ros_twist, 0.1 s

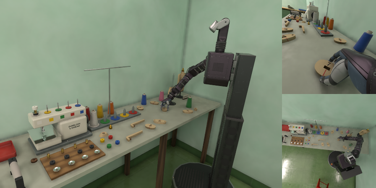R 424 -133 13, -16 47 -87, 94 35 2, 28, tips 13 11 104, 14 67 106, 5 37 57, -8 34 51, -18 33 46. Base. Camera 91 1348 625, 34 -89 -30, -93 -37 5

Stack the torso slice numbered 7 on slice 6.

twist: {linear: {x: 0.003, y: -0.004, z: 0.108}, angular: {x: 0.00, y: 0.01, z: -0.13}}
gripper: {position: 0.013}
thumb: {thumb_x: 0.000, thumb_y: 0.000, thumb_z: 0.000}
index: {index_x: 0.000, index_y: 0.000, index_z: 0.000}
middle: {middle_x: 0.000, middle_y: 0.000, middle_z: 0.000}
ring: {ring_x: 0.001, ring_y: -0.001, ring_z: -0.015}
little: {little_x: 0.000, little_y: 0.000, little_z: 0.000}
cmd_vel: {linear: {x: 0.000, y: 0.000}, angular: {z: 0.00}}
